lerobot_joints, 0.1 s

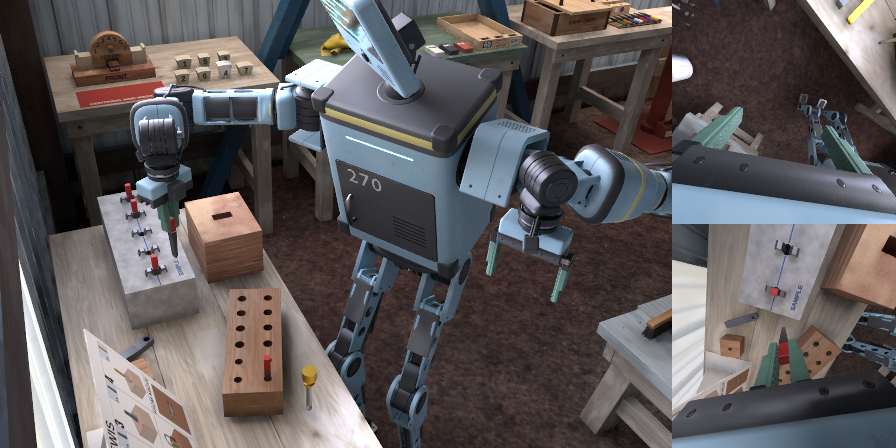R joints 104 56 -73 104 -88 104 -43, 469 -311 276, 0 0 -100, -100 -1 0, 14. L joints 33 101 10 128 -65 103 -139, 290 405 361, 0 0 -100, 0 -100 0, 110. Torso joints 474. Base. Camera 1240 649 1095, -68 -47 -56, -58 81 3
{"right_j1.pos": 103.7, "right_j2.pos": 56.2, "right_j3.pos": -73.3, "right_j4.pos": 104.1, "right_j5.pos": -88.4, "right_j6.pos": 103.7, "right_j7.pos": -42.8, "right_grip.pos": 12, "left_j1.pos": 32.6, "left_j2.pos": 100.9, "left_j3.pos": 10.3, "left_j4.pos": 128.3, "left_j5.pos": -65.1, "left_j6.pos": 102.9, "left_j7.pos": -139.3, "left_grip.pos": 100, "t1.pos": 474.5, "forward.pos": 0.0, "left.pos": 0.0, "turn_left.pos": 0.0}

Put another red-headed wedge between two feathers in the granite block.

{"right_j1.pos": 102.6, "right_j2.pos": 64.1, "right_j3.pos": -72.0, "right_j4.pos": 106.2, "right_j5.pos": -87.9, "right_j6.pos": 103.7, "right_j7.pos": -42.6, "right_grip.pos": 0, "left_j1.pos": 32.7, "left_j2.pos": 100.9, "left_j3.pos": 10.2, "left_j4.pos": 128.3, "left_j5.pos": -65.2, "left_j6.pos": 103.0, "left_j7.pos": -139.3, "left_grip.pos": 100, "t1.pos": 474.5, "forward.pos": 0.0, "left.pos": 0.1, "turn_left.pos": 0.0}
